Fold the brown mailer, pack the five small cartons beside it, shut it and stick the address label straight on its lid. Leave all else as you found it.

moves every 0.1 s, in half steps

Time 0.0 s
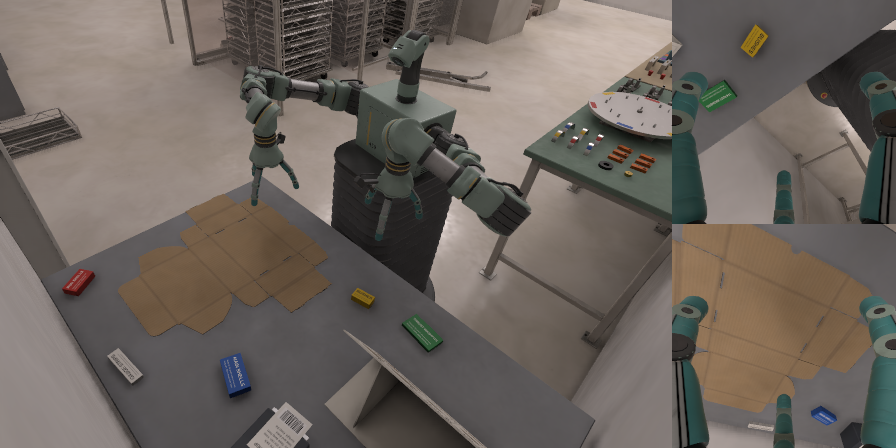C542 R458694503500600500560500420142t500418647i571541647m429541647e446644571 L543681459501600500439500579142t500582647i571459647m429459647e601649431

R500498503 L500498503
hold
hold
hold
hold
L501496504
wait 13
B502495503
B508484510
B516470518
B522458525
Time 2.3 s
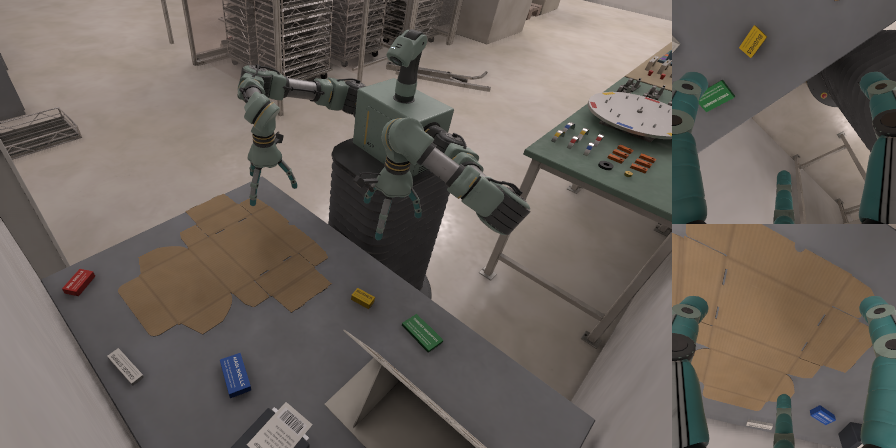C542 R455693502499600501563501422142t500418647i571541647m429541647e439644571 L541681460500600500437500578142t500582647i571459647m429459647e598649434

B524453528
B523455527
B518464521
B511479513
hold
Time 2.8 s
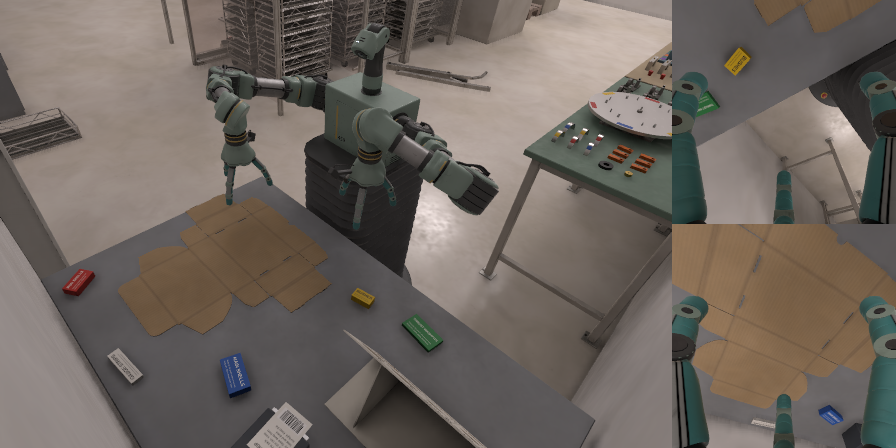C542 R438694504501600500568499427142t500418647i571541647m429541647e420644570 L527681469501600500431501572142t500582647i571459647m429459647e589649447

hold
hold
R498498504
hold
hold
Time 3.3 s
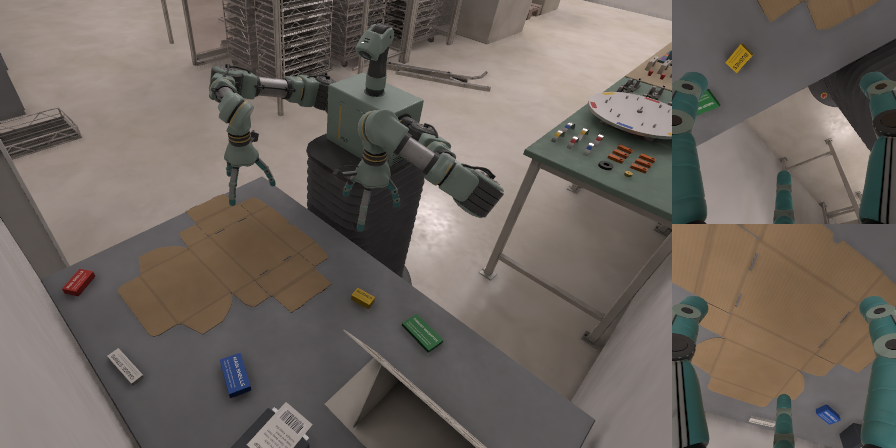C542 R440693503500600500569500427142t500418647i571541647m429541647e420644570 L529681468500600500431500572142t500582647i571459647m429459647e589649446

hold
hold
hold
hold
hold
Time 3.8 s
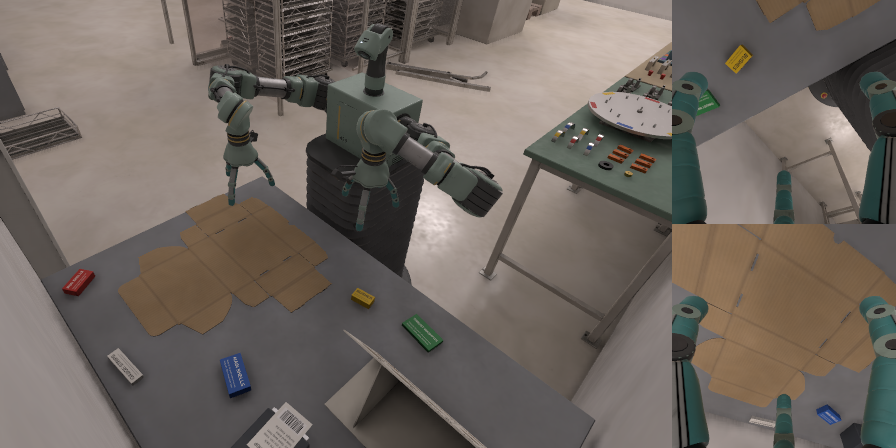C542 R440693503500600500569500427142t500418647i571541647m429541647e420644570 L529681468500600500431500572142t500582647i571459647m429459647e589649446

hold
R496506515499494498500t500508500i493496500m507496500 L494508505500486500500t500492500i493504500m507504500
R496516525497486500500t500512500i490494500m510494500 L490520507502474499500t500488500i489506500m511506500
R495522536497480500500t500511500i490495500m510495500 L484530509503462500500t500489500i490506500m510506500
R492526539497478500500t500508499i491495499m509495499 L483532510504458499500t500492500i491505500m509505500
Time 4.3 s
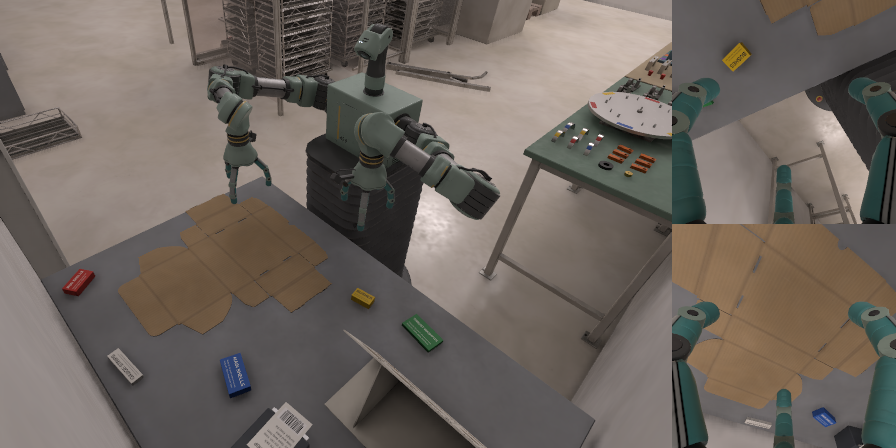C542 R439695505500600500572499430128t500428647i562536647m438536647e418645573 L528683468501600501425500566128t500572647i562464647m438464647e588651446

R492526539497478500500t500506500i491495500m509495500 L481534512504458499500t500494500i490506500m510506500
R492526539497478500500t500505500i491494500m509494500 L482534509503458498500t500495500i490506500m510506500
R493526540497478500500t500506500i490494500m510494500 L482534509502458499500t500494500i491506500m509505500
R493526540497478500500t500507500i490494500m510494500 L482534509502458499500t500493500i490506500m510506500
R492526539497478500500t500508500i490494500m510494500 L483532510503458500500t500492500i490506500m510506500
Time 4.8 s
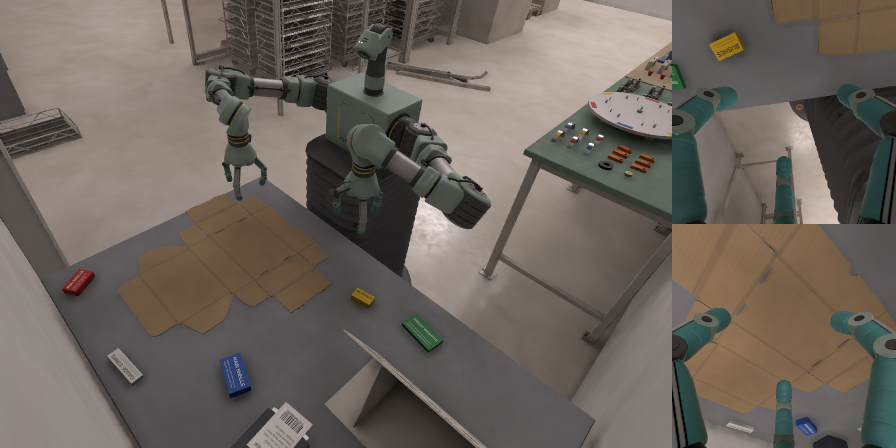C542 R437701513501600497583498444097t500439647i547527647m453527647e413649580 L523691470501600503408500538097t500561647i547473647m453473647e584657444

R492526539497478500500t500508500i490494498m510494498 L483532510504458499500t500492499i490505498m510506498
R492526539496478498500t500508500i490494494m510494494 L482532509503458500500t500492500i490506494m510506494
R492526539496478498500t500508500i490494490m510494490 L483534508504458499500t500491500i490506490m510506490
R492524539496478498500t500508500i489494488m511494488 L482534509503458500500t500491500i489506488m511506488
R493526538497478500500t500512494i490494491m510494491 L483534510503458498500t500488494i490505491m510505491
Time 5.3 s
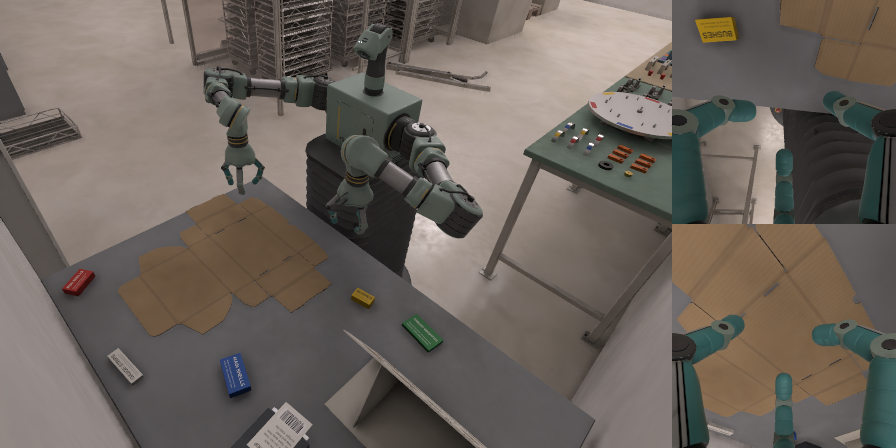C542 R436707520502600495590496457062t500452647i530517637m470517637e410654589 L520698471500600506400499509062t500547647i530483637m470483637e581664443

R493526538497478500500t500512491i491495496m509495496 L483534510502458499500t500488490i491505496m509505496
R493526538497478500500t500512489i497499499m503499499 L483534508502458499500t500488488i498501499m502501499
R492526539497478500500t500512491i496498500m504498500 L483534508503458500500t500489492i496502500m504502500
R492526539497478500500t500509495 L483532508504458499500t500491496
R493526538497478500500t500507498 L483532508504458499500t500493498e483544500
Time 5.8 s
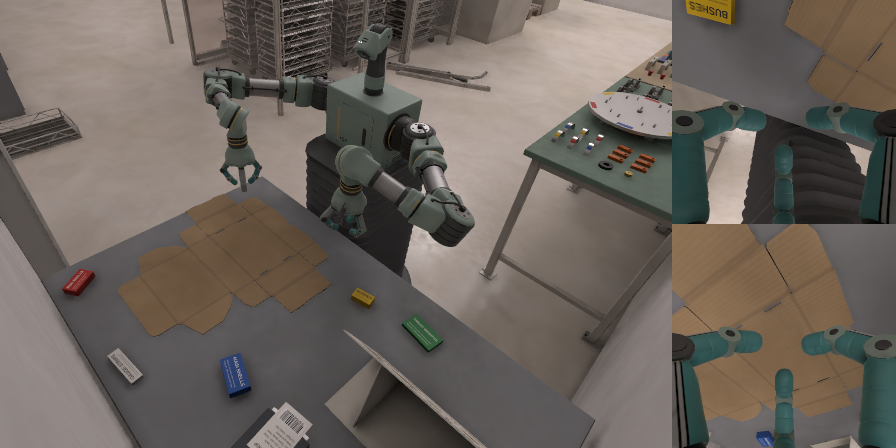C542 R434712527503600494595495470038t500470634i522513633m478513633e407658597 L516705472499600507402500483039t500530634i523487633m478487633e578671443

R493524538497478500500t500502500 L484532509504458499500t500499501i499501499m501501499
R493524538497480500500t500498501i492495496m508495496 L483534510502458499500t500502500i492505495m508505495
R493526538497478500500t500502500i500500499m500500499 L483534510502458499500t500498500i500501500m500501500
R493526538497478500500t500503499i502501500m498501500 L482534509502458499500t500497499i501499501
R492526539497478500500i504502502m496502502 L483534508503458500500m496498502
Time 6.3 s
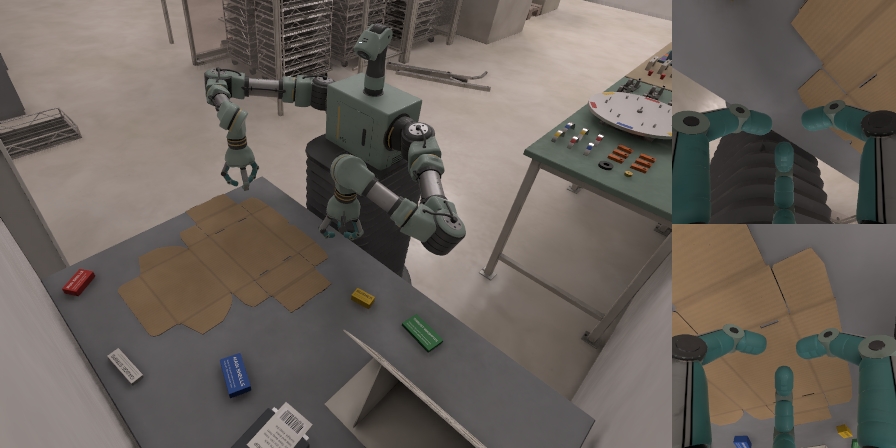C542 R433718534505600492599494486029t500474634i518510631m482510631e406661606 L513712474497600509411502454029t500526633i518490631m482490631e575679443

R492526539497478500500 L483534508503458500500i502499501
R493526538497478500500 L483534508503458500500
R493526538499478498500 L483534508504458499500
R493526538497478500500 L483534508504458499500
R493526538497478500500 L483532508504458499500
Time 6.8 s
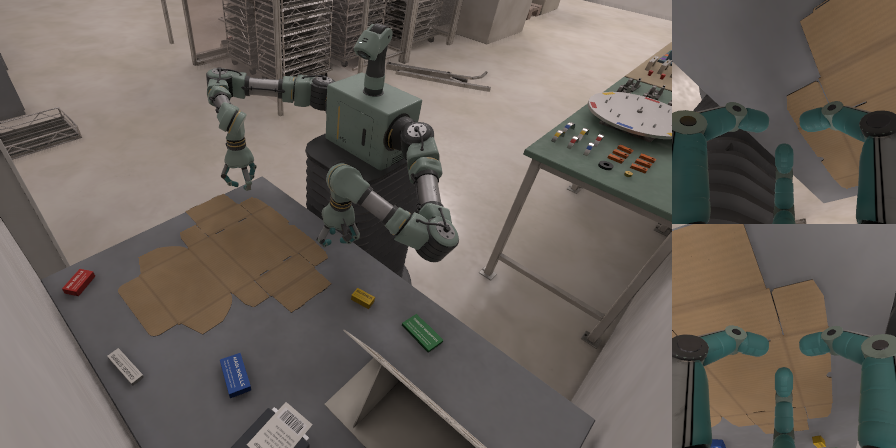C542 R431724542507599491600494503032t500476633i521512633m479512633e406664614 L508721475494599511431504428032t500524633i521488633m479488632e573687444

R493526538496478498500 L483532508502458499500
R493524538496478498500 L484534509502458499500
R493524538497480500500 L484534509502458499500e490530507
R494526535497478500500 L484534509503458500500e492530509
R494530532497480500500 L485536506503458500500
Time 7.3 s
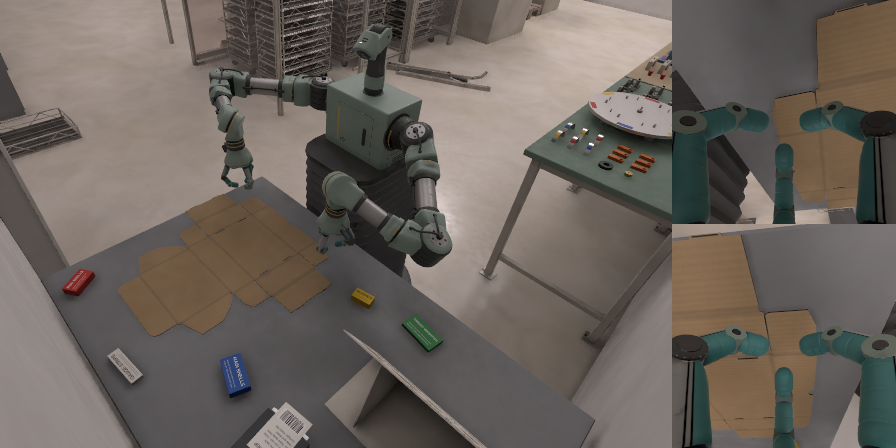C542 R429730549509599490598493518032t500476633i521512633m479512633e406668623 L505728476492599510455506411032t500524633i521488633m479488632e570694446

R496538525499484498500 L486546505503464500500
R499542518 L489556506502470499500
R500534510500496500500 L494544505
L497526502
hold
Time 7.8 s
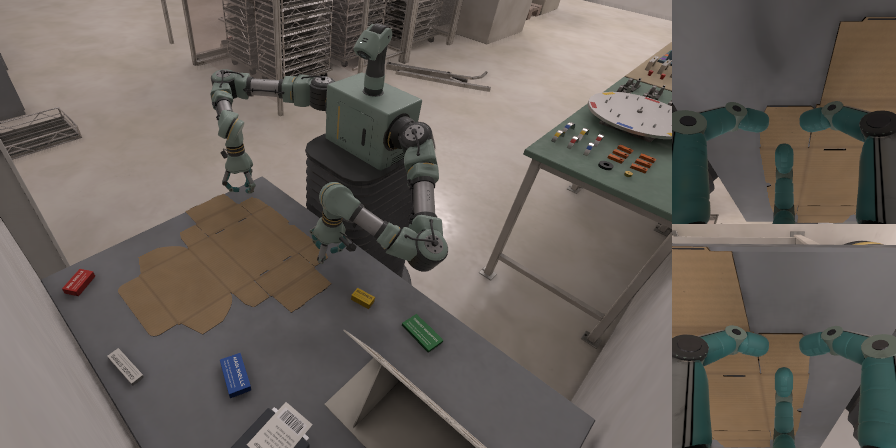C542 R428737553510599490596493525032t500476633i521512633m479512633e406671627 L502737477491599510473507404032t500524633i521488633m479488632e570701448

hold
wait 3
R501496502 L504496502
hold
R503494500
R503496500
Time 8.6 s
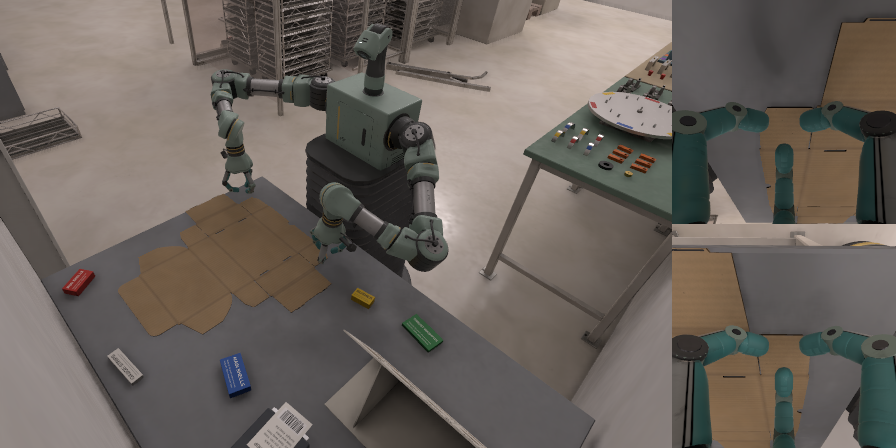C542 R428737553510599490597493525032t500476633i521512633m479512633e407671627 L502737477491599510473507404032t500524633i521488633m479488632e570701448

L501496502
hold
hold
R501512502 L500512500
R502526499 L499526496
R500540497 L498540494
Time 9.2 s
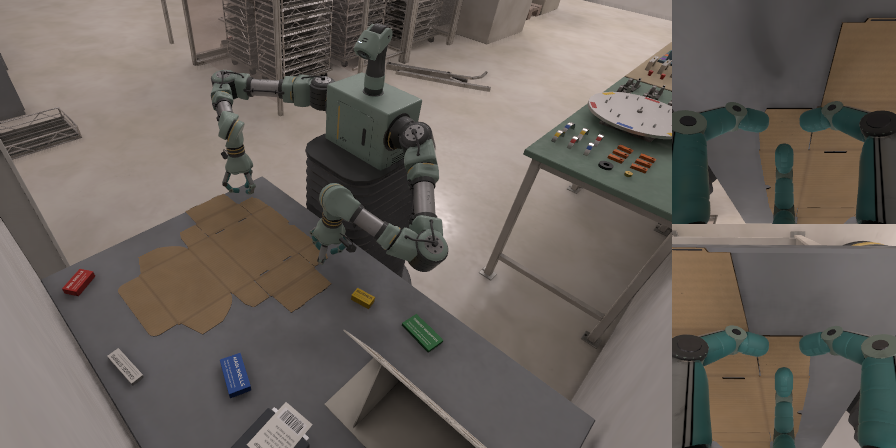C542 R428739553510599490596493525032t500476633i521512633m479512633e407672627 L502739477491599510473507404032t500524633i521488633m479488632e571702448

R499542496 L497544492
R500540497 L498542494
R502534499 L499536498
R501524502 L500522500
hold
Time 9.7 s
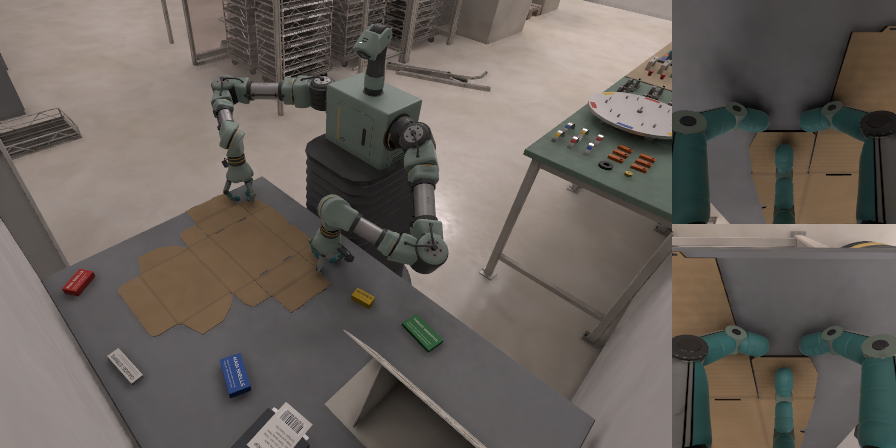C542 R428747552510599490597493525032t500476632i521512632m479512633e407676625 L501747476491599510472507404032t500524633i521488633m479488632e572706450

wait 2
R501506502t500499501
R501508502
R501510502 Li501499501
hold
Rt500498502i502500502
L501500502
hold
Ri502500503
R506508498t500497503 L498500507i502499501
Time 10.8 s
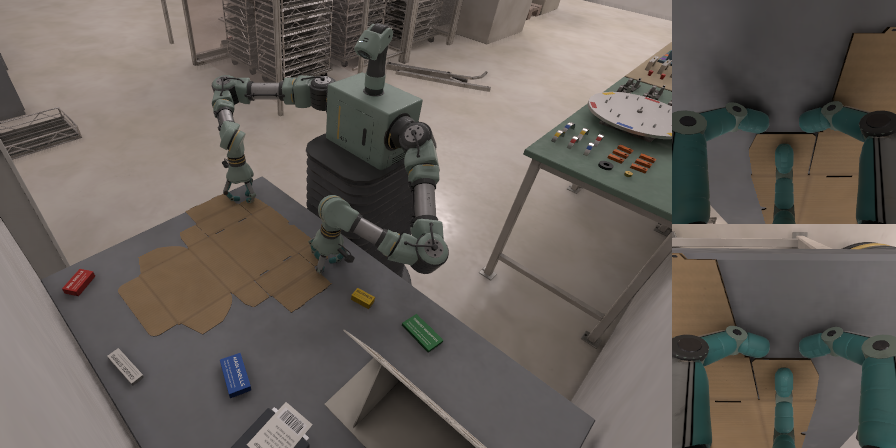C542 R428747552509599490597493525031t500477632i520512631m479512633e407677625 L502747476490599509472506404031t500524632i520488632m479488632e572706450

R511504494 L491500514
R517504490i503500503 L483500520
R521502484499500498500i502501503 L481500522
R519504486 L484498519i501499502
R516504491
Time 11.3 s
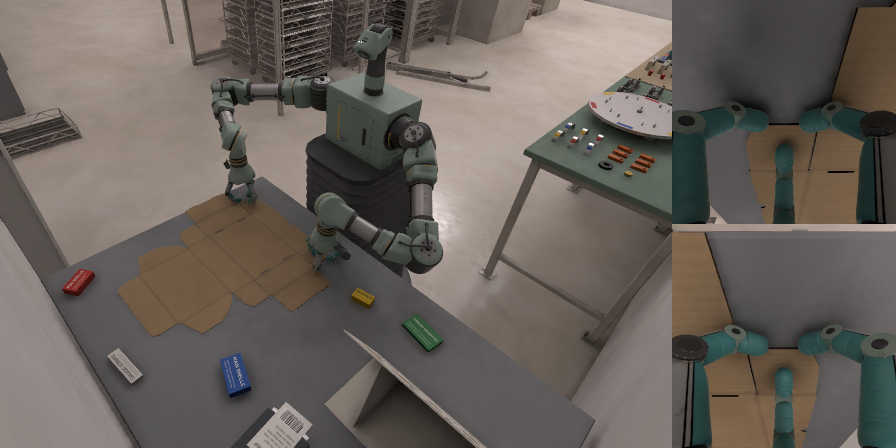C542 R430747550509599490597493525032t500475633i521510632m479512633e406677623 L499747479491599509473506404032t500524632i521488632m479488632e568707451

R511504494i501503503 L496498508501502502500
L496500508
Ri501504502 Li500498501
Rt500501502 Lt500497500
R508504494494498492500i501505502 L498500507508502507500i500497501e511502502
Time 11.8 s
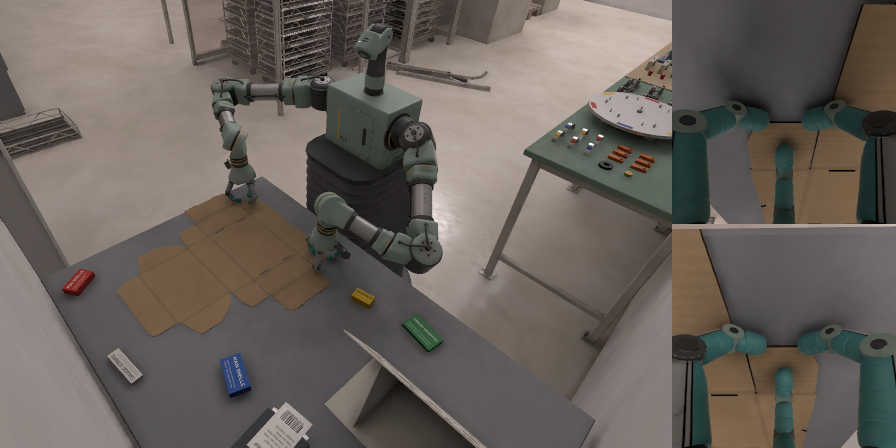C542 R430747550509599490597494524033t500474633i521510633m479512633e406677623 L499747479490599509473506404033t500526633i522489633m479488632e568707451

R508502497482498483500t500502501 L496498505518502517500
R508500497472498473500i501505502 L499496506528502527500t500496499
R508496497465496466500i501505502 L499492506534504532500
R508494497462496463500t500502501 L499490506536504535500t500496499i499497500
R508492497462496463500i500506502 L499488506538504537500t500495499
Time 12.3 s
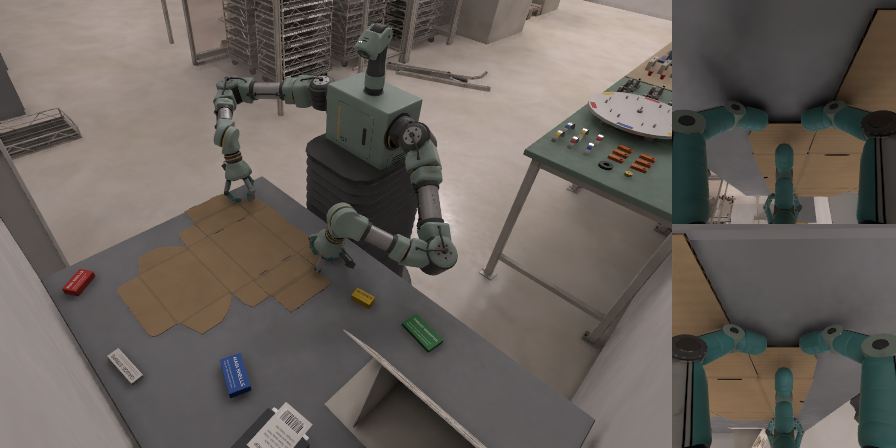C542 R430745550526592472595481526034t500474634i522512634m479512633e409680635 L499745479473592527471519406034t500526633i522488633m479488632e580711453

R508490497469498468500t500503500i500505501 L498486507531502532500i498497500
R511488494t500503500i499504500 L496484508t500495499
R512484493i499501499 L496482511510502510500t500495499
R516478491t500504500i498500499 L492478513i498499500
R516472488498496497500i498500498 L490472517i497500500
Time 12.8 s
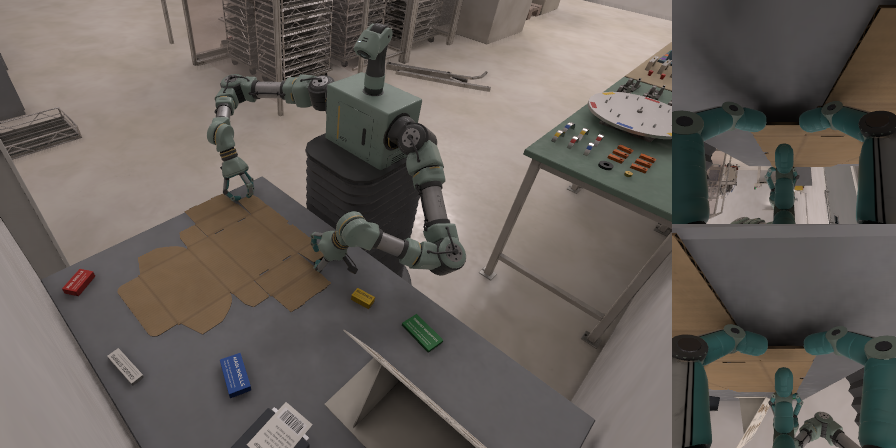C542 R430743550535585462592474528035t500475633i523516634m479512633e411682642 L498742479463585537468526409033t500524633i522486633m479488632e587714456

R519466486t500501500i497498498m501499500e492486483 L487466520
R526462481t500502499i495495496m504498498 L484462525
R532456476t500503499i493494496m506497497 L477458530
R537454470t500504499i492495496 L472456536i496500501
R540458467i494497497m504498497 L466458538
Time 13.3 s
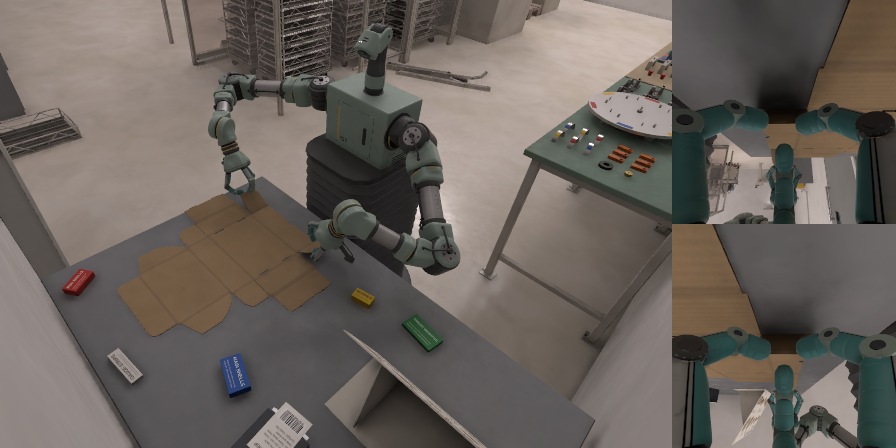C542 R434734546536585461592474529023t500479628i518510630m484509630e410679639 L495733482463585538468526409030t500520631i522489631m479488632e582712454

R542468463t500503501i494497498m503498498 L462468543t500501501i495498502
R544482462t500500503i497499500m501499500 L459482546t500502501
R538492467i500501501m498501502 L464494539t500504502i498498503
R524494479t500495504i507505504m493504504 L476496525i501499502
Rt500496502 Li502501500
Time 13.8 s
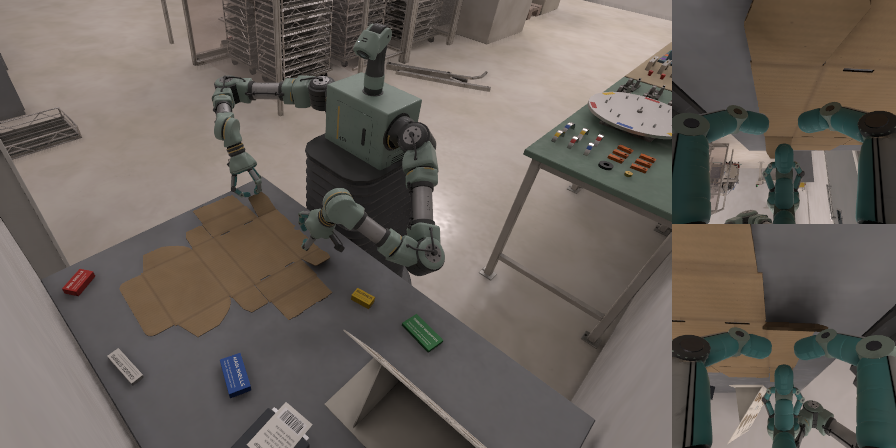C542 R440731540537585462592473530023t500479631i516509631m484509631e408679632 L489730489464585538467527409030t500523633i518487634m479488632e572712453

Ri505503502 Lt500501500i503501499
Li502501499
hold
R500498500 L498500504499500498500t500504500i504498500m497498500
L481514522491504492500
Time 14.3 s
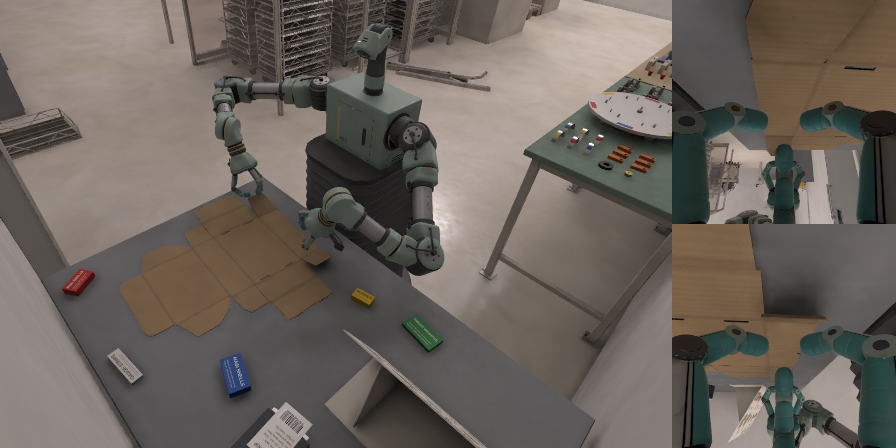C542 R441731539537585462592473530032t500476632i521512633m479512633e408679631 L488730490464585538467526409035t500526633i522487633m478487632e571712453

L460528543484506485500
L442540559477508480500
L435544566473508478500t500501500
L433544567472508476500
L439544566473508478500
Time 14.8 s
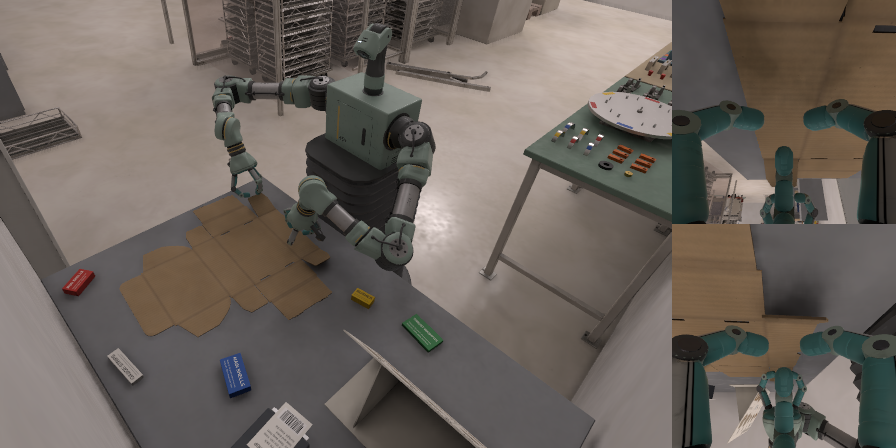C542 R440731540537585462592473530032t500476632i521512633m479512633e408679631 L477739501479594525465517408040t500528633i524486633m476486633e550710455

L456542548480506483500
L478540527
L494536509e490506507
L503534500e506506501
L504524499
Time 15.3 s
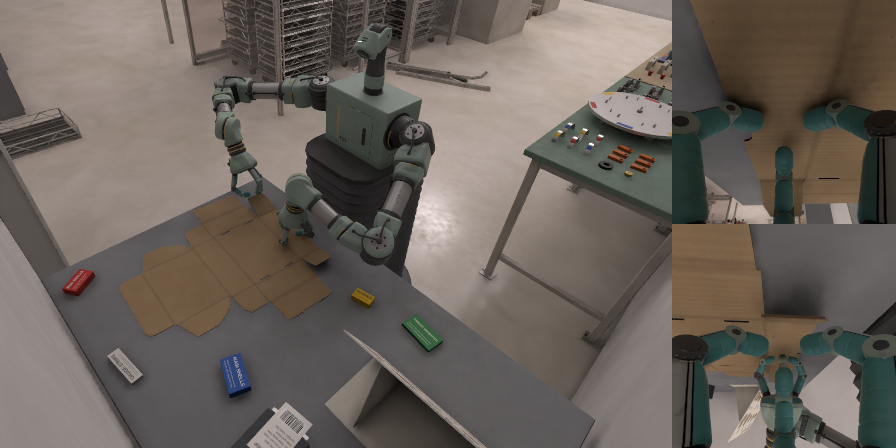C542 R441731540537585462592473530032t500476632i521512633m479512633e408678631 L472746505484597518464511407039t500527631i523485631m476486633e538708458

L504520499
hold
Lt500502503i502502503
hold
Lt500503504
R521498484496504498500 Li503503504
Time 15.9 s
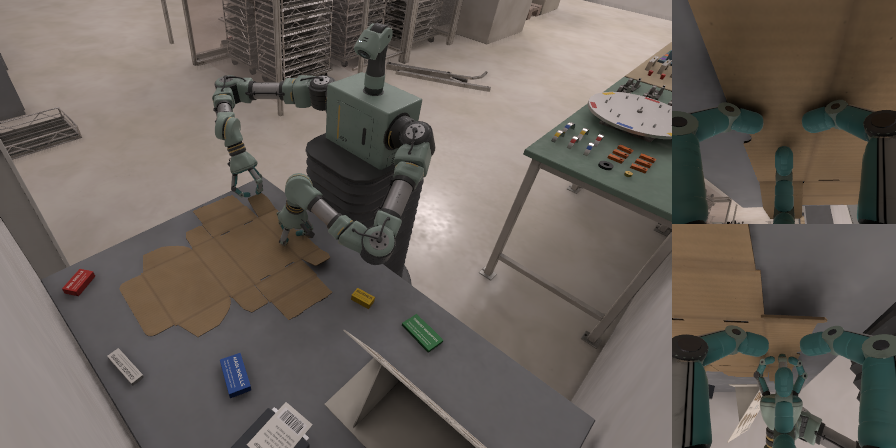C542 R440731540537585462592473530032t500476632i521512633m479512633e408679631 L472746505485597517464511407038t500526631i523484631m476486633e538708458

R556498458488512491500
R578498441485516486500 Lt500504504i503504504
R578500437484512485500 Lt500504504i504504504
R561506442486506488500 Lt500504505
R549516446 Li504504505
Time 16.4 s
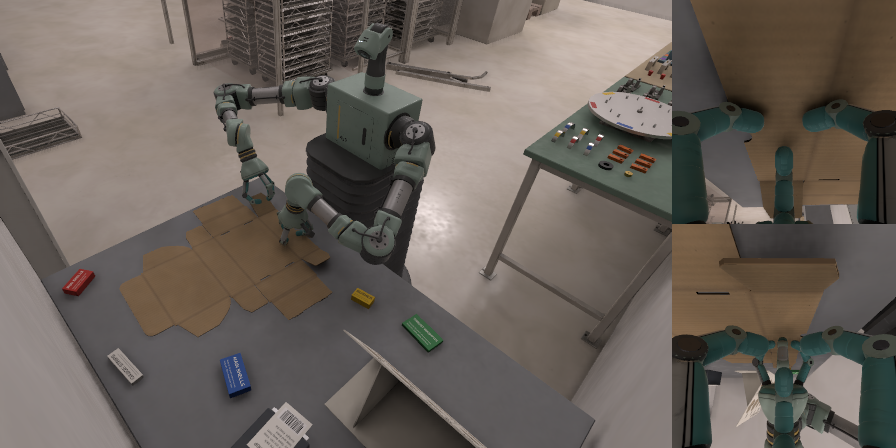C542 R451731531540579453592469526032t500476632i521512633m479512633e408685624 L472746505485597517464511407038t500527631i523485631m476486633e538707458

R543528450e501530442 Lt500504505
R540538453e501528442 Li505504504
R534546459e504530449 Lt500505504
R528552467e507536460 Li506504504
R520544477e507530472
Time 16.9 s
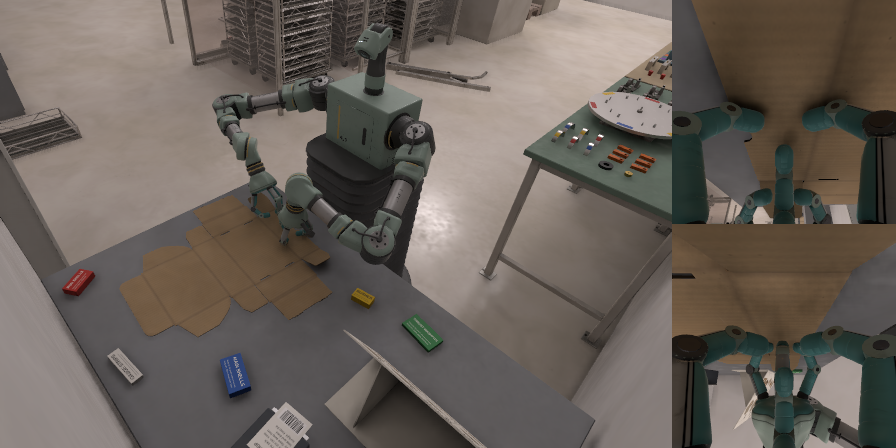C542 R460738521541576450591468526031t500476632i521512633m481511631e408691614 L472746505485597517465511407034t500526632i523485632m480489632e538707458

R515538486 Lt500506505m495496501
Rm498500503 Lt500507505i508505505m489493502
Lt500508506i508506505m485491503
R506506498 Li509506505m483489503
R497476510512500506500m500499504 Lt500509507i510506506m480488503
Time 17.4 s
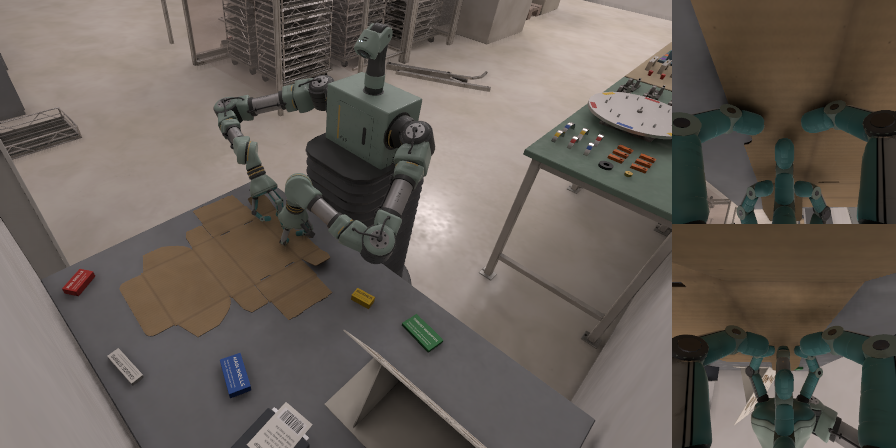C542 R460740520542574447591467527033t500476632i521512633m479513631e409693615 L473746505486598517465511407029t500526631i521484631m487493630e538707458

R487448520517500510500 Li511507506m479487503
R480426527521500514500m500499504 Lt500510507m482489502
R474414532520500517500m498500503 Li512507506m488492501
R469408538522500519500m499500500 Li512506505m501500500
R474424535519500516500m500500498 Lt500509506i513505505m509505500
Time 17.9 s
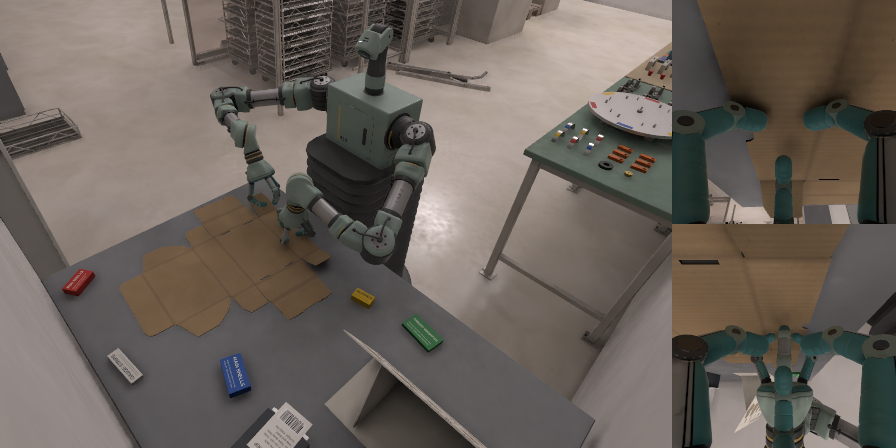C542 R456727526536582456593472523032t500476633i521512633m479511635e406681615 L473746505485597517465511407047t500528633i522488633m465479633e538707458

R484452522 Li513504504m510507499
R493478510508498504500 Li513503504m507505499
R498494501m500501499 Li513502504
Li513501504m502501500
hold
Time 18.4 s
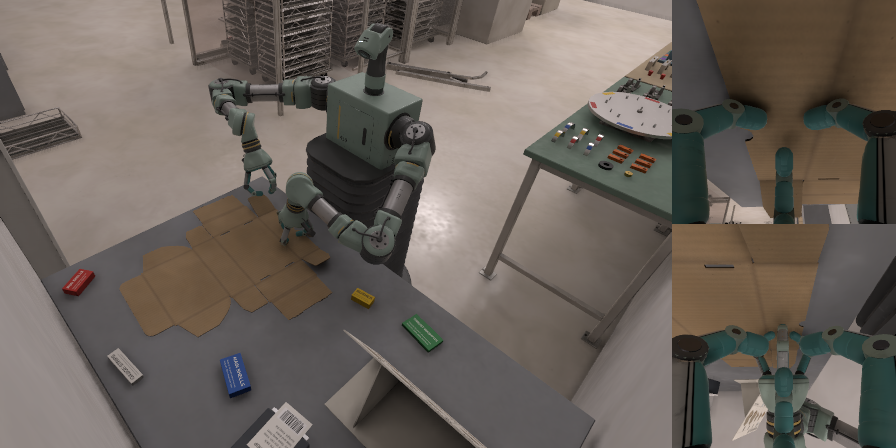C542 R453721529533586462594475523032t500476633i521512633m479512632e406675615 L473746505485597517465511407039t500528633i524488632m475486633e538707458

Li513500504
hold
R500498497 Li512500505
R500500497 Li512499505
Lt500509505
R500500497 Li512498505
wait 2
R477510530496500498500 L527500470509502506500t500499500i498501500m504502498
R450526560494500495500e510514597 L552480439517502512500t500490495i486506493m514508492
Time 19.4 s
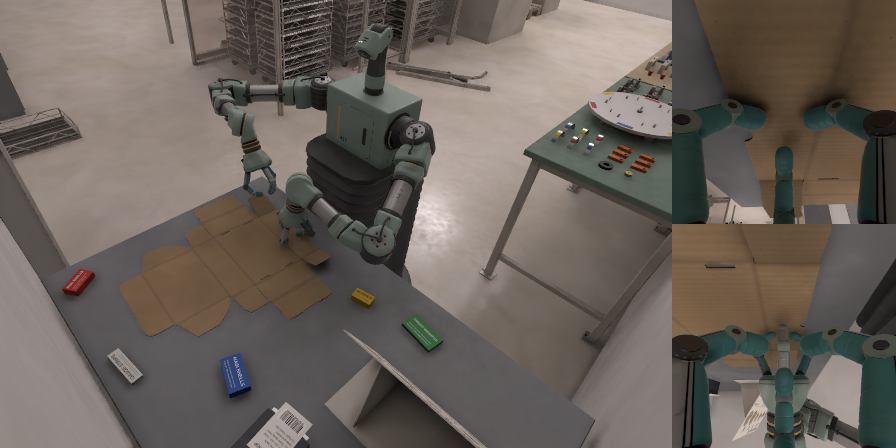C542 R453721528533586462594475523032t500476633i521512633m479512632e406675616 L473746505484597517465510407039t500528633i524488632m476486633e539707458

R431544584490502493500e519518633 L576458411522500516500t500483490i477511485m522513484
R433558588488500491500 L583438408524500519500t500483490i478512484m520512485
R441574582488500491500 L585430407522500519500t500506504i508495506m491495507
R445582571490500493500 L582434406522500519500m487491511
R462566549 L581452405522500519500t500511507m487491510
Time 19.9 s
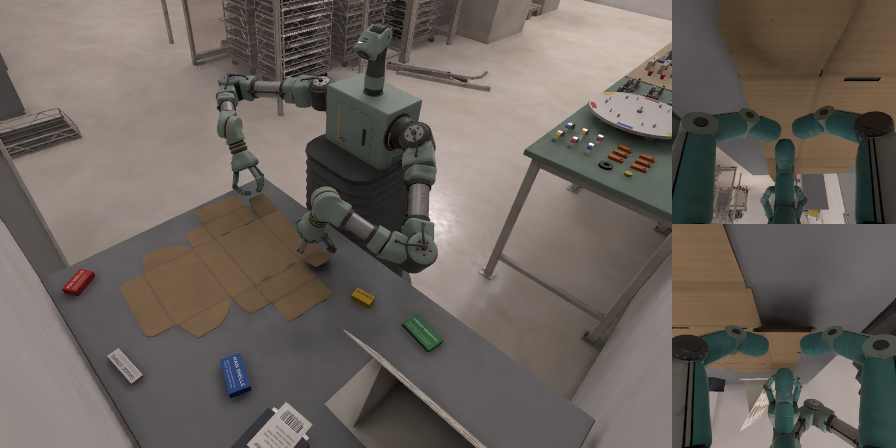C542 R439734545538581455592471525032t500476633i521512633m479512632e411680641 L488735487473591532463521409020t500520630i515492629m485492629e568705450

R479536526496500498500 L561474427518500514500
L538490457
R501500502
hold
hold
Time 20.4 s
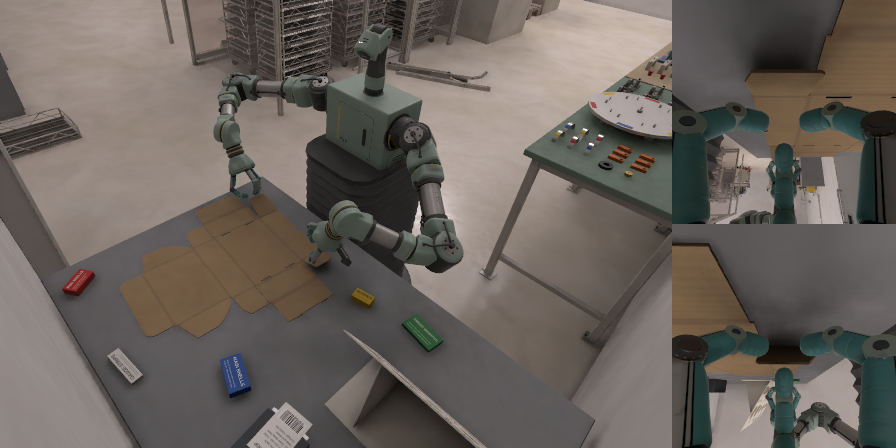C542 R437739548539580454592470525032t500476633i521512633m479512632e412681645 L495732478467586539461525411031t500524632i520488632m479488632e581704450

L515516484505500504500
L531532464509500508500
L546548448514500512500
R506498498 L548550447514500512500
R513502490 L536538461510500510500
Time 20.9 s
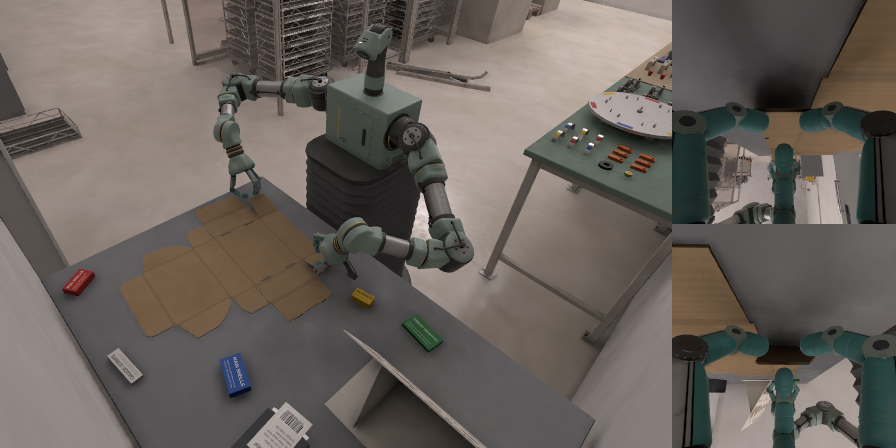C542 R437739548539580454592470525032t500476633i521512633m479512632e412681645 L501738471463582544460529413031t500524632i520488632m479488632e591705452

R520508480499500498500 L518520481
R525514474 L498510504
R526512471498500497500 L484506522501500502500
R525500474 L477510532
R522484476 L474506535
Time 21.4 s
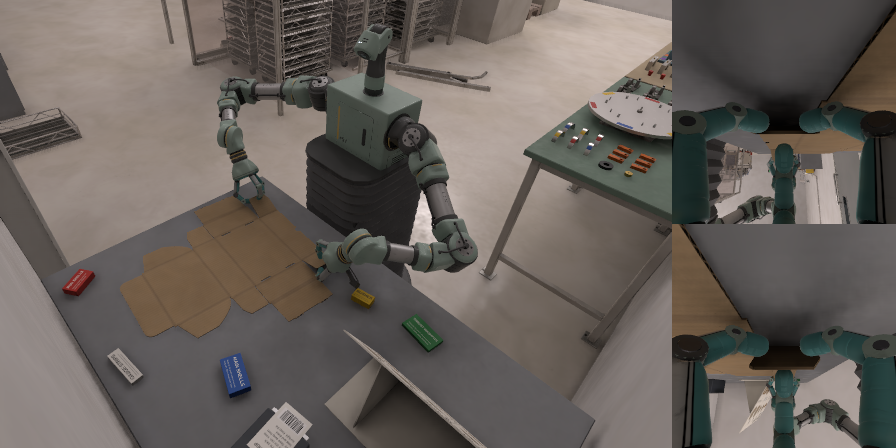C542 R441741544540579453592469525032t500476633i521512633m479512632e411684640 L501742470461580546459530414031t500524632i520488632m479488632e593708454

R520470480 L477492532501500502500
R520464480 L479474528
R524460475501502502500 L482460526
R530458467502500503500 L479454526
R536462458 L476454531499500498500
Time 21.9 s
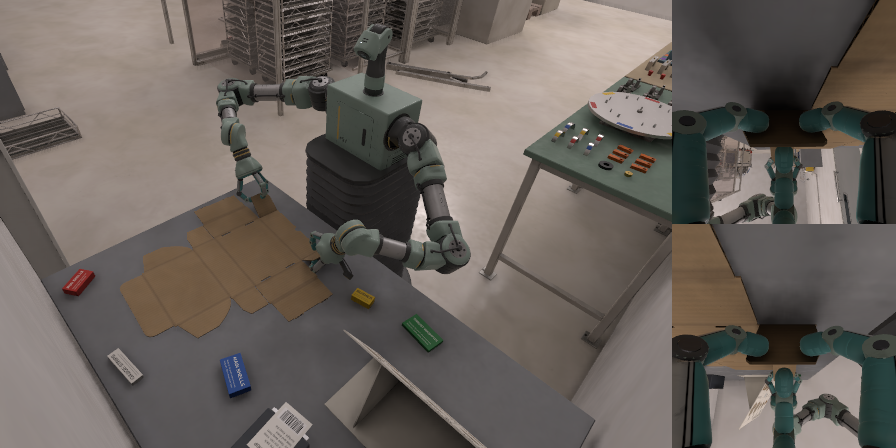C542 R445734538539579453592469525032t500476633i521512633m479512632e409683634 L496738477461579547459530414032t500524632i521488632m479488632e588708453

R538470454 L470456537
R542482453495500496500 L468462544
R542494453492500493500 L463470548
R544510452492500493500 L463482550502500503500
R544522452e498526441 L460494553508500507500
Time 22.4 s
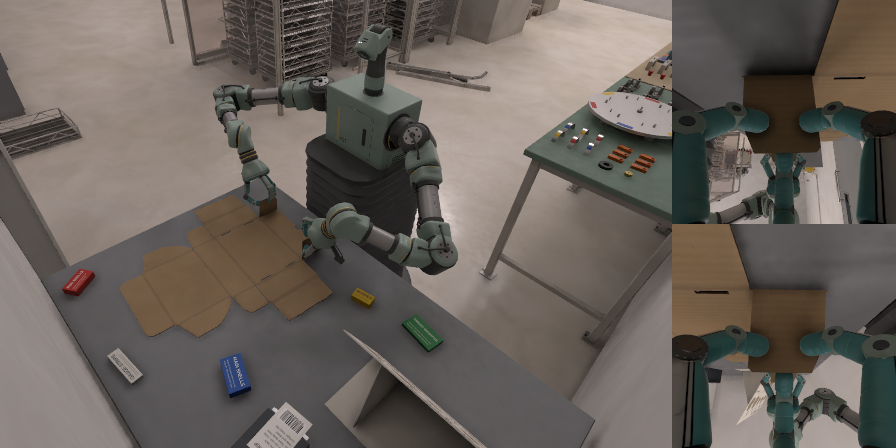C542 R453731528541577452591468526033t500476632i521512633m479512632e407685623 L489731485461580546459530414032t500524633i521488632m479488632e578709452

R542534453e500528440 L460508553
R539542456e503530440 L460522550
R531550464i499500500 L462534549
R525550474 L465542546i500499501
R516538485 L472548539
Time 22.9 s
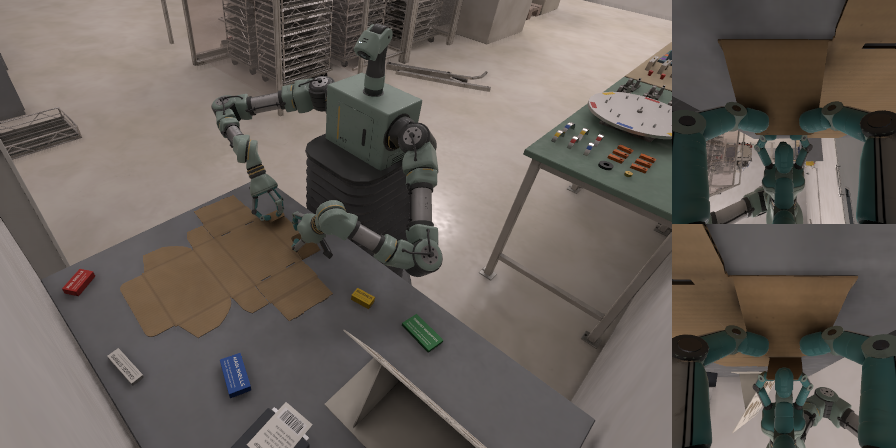C542 R460740520541577451591468526032t500476632i521512633m479512632e408691613 L481736495459577549458532415032t500524632i521488632m479488632e570715455

L478550531
L489538518
R500498503
R494474512501500502500t500499501
R482444523505500504500 L503500500
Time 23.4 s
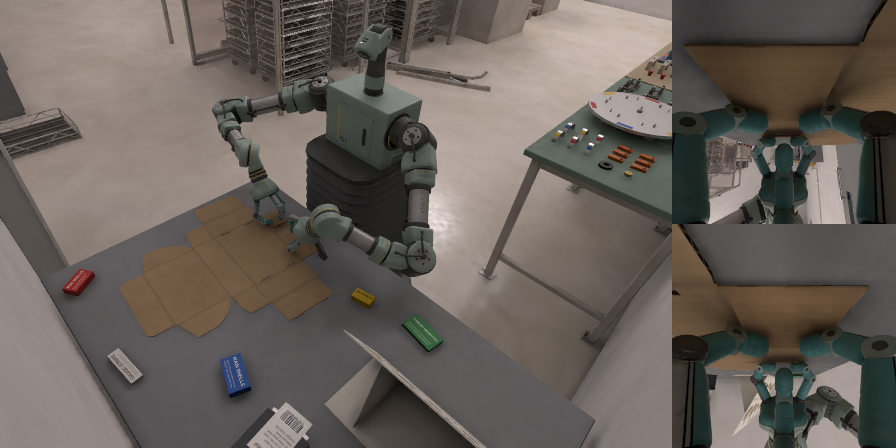C542 R461742519541577451591468526031t500476632i520512632m479512632e408692612 L478742499459577549458532415031t500523632i519487632m479488632e568719457

R474418532509500508500t500499501i501500500 L508476491499500498500t500501501i502501501
R470408537514500512500 L520448480496500495500
R471408542518500514500 L527420470490500493500t500501501i502501501
R472414539519500516500 L534408465487500490500
R482438529514500512500 L534406465482500486500
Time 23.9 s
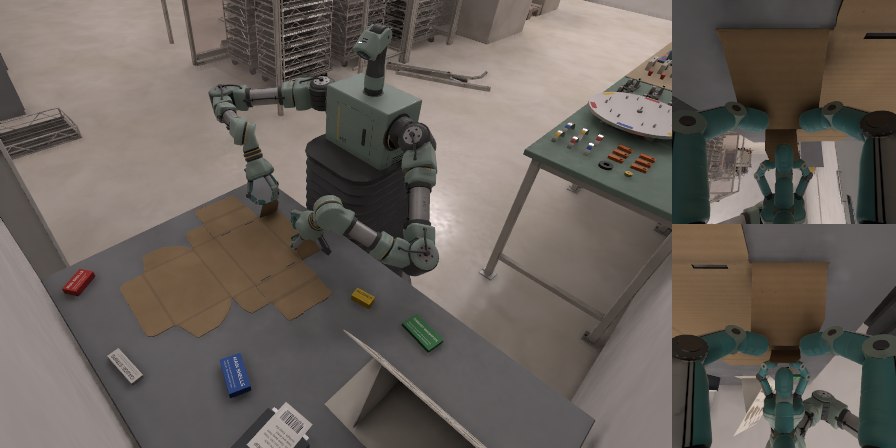C542 R455725526535584458593473523033t500476633i521512633m479512632e406678615 L481732494462580546459530414032t500524633i521488633m479488632e568712453

R490464517 L532412463481500484500i499500500
R498486507504500502500 L524436475486500488500
hold
hold
L503496500499500498500
